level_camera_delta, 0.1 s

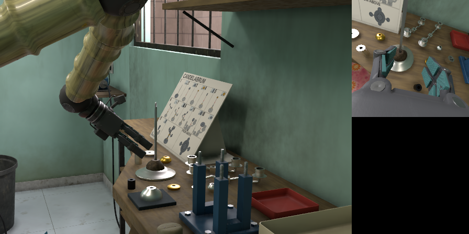R -100 330 1214, 72 64 26, 34 0 -94, 75. Camera 1259, 0 20 98, 100 -1 0

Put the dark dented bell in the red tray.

R501510538500512499500
